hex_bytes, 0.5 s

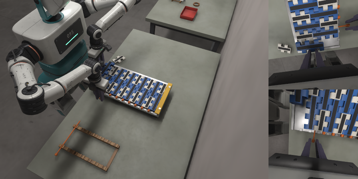R -196 911 616, 0 100 0, 90 0 -43, 20. L -203 876 818, 0 100 1, -43 0 -90, 18. Base. Camera 1827, 0 80 59, 100 0 0

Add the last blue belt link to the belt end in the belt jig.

70C8027F6800800800D8A804805826800800800FFF800800800
